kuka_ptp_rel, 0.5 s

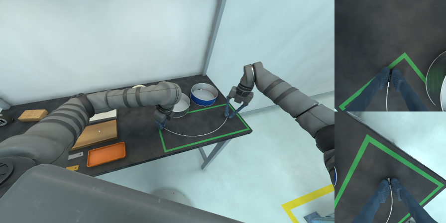R joints 70 32 -71 72 -141 121 15, 594 -218 14, -16 6 -99, -31 -95 0, 5. L joints 61 33 -73 117 118 -141 23, 433 135 14, 6 16 -99, 94 -34 0, 5. Camera 93 18 562, 62 15 -77, 24 -97 0

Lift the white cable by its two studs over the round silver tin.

R: PTP_REL {A1 0.08, A2 -0.09, A3 -0.15, A4 -0.09, A5 -0.08, A6 0.11, A7 0.07}
R: GRIP(0.0)
L: PTP_REL {A1 -0.21, A2 0.08, A3 0.21, A4 0.12, A5 -0.26, A6 0.07, A7 -0.11}
L: GRIP(0.3)
